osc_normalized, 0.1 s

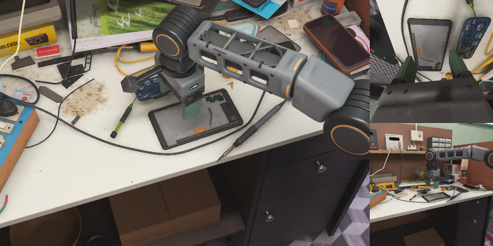R 119 647 85, 0 0 -100, 49 87 0, 70. Camera -476 336 978, 50 25 -83, 45 -89 0

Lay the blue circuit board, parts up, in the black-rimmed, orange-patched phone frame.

[0.000, 0.001, -0.063, 0.000, 0.000, 0.000, -0.49]
